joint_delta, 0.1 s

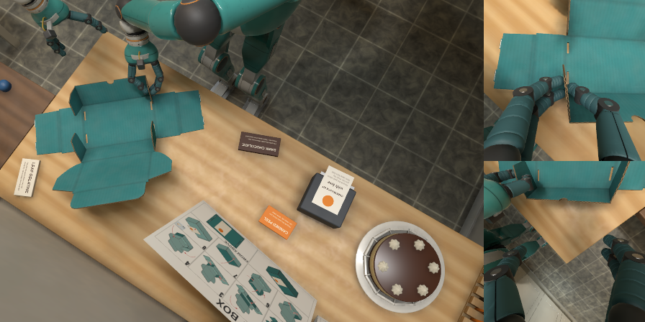R joints 98 77 -84 103 -61 75 -98, 437 -217 155, -9 29 -95, 77 -59 -25, 118, tips 0 -68 145, 12 67 147, -12 67 147. L joints 120 14 -108 98 -97 81 62, 427 -17 56, 46 35 -82, 67 -74 5, 3, tips 0 13 146, 12 -9 146, -12 -6 146. Torso joints 478. Base. Camera 636 466 1105, -17 -13 -98, -57 82 -1

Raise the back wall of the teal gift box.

R500500500500500500500499t500501500i500501501m500500500 L500500500500500500500497t500472483i500522488m500518488 B500500500
